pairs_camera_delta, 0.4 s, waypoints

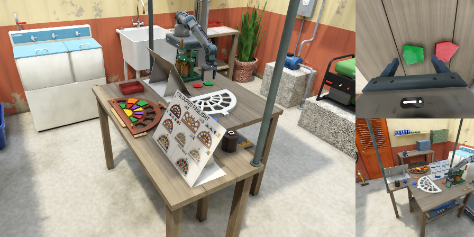R 236 -310 2059, -3 85 52, -91 20 -38, 89. Base. Camera 870, 3 -85 -53

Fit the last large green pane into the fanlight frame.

position x=+2 y=+29 z=+20 | base forward=+0 left=+0 turn_left=+0.0
